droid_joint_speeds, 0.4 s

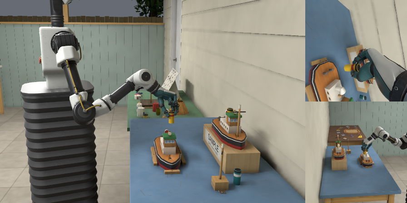R joints 4 27 120 13 -78 -15, 466 -371 169, 18 -41 -90, 95 31 4, 20, tips 15 30 124, 24 64 125, 6 64 125, -10 42 56, -22 42 51. Torso joints 448. Base. Camera -97 -1679 577, 33 91 -24, 94 -34 1

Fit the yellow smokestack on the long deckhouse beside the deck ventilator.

[-0.12, 0.31, 0.08, -0.23, -0.22, 0.80, 0.95, 0.000, 0.000, 0.000, 0.000, 0.000, 0.000, 0.000, 0.000, 0.000, 0.000, 0.000, 0.000, 0.000, 0.000, 0.000, 0.000, 0.000, 0.000, 0.000]
